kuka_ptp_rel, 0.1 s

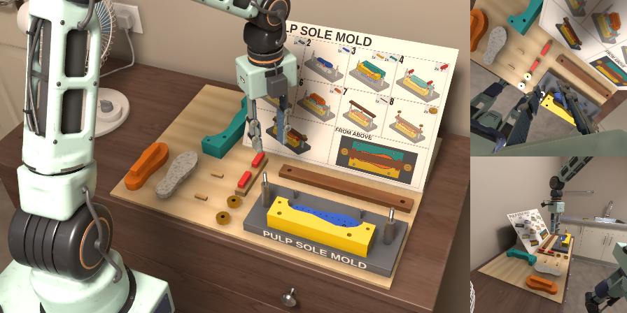R joints -5 21 -26 107 11 55 -75, 465 -126 174, -1 0 -100, 76 -65 0, 41. Torso joints 412. Base. Camera -317 -475 896, 65 36 -67, 42 -90 -8

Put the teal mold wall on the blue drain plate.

PTP_REL {A1 -2.56, A2 1.74, A3 -0.77, A4 -2.11, A5 1.26, A6 0.66, A7 8.30}
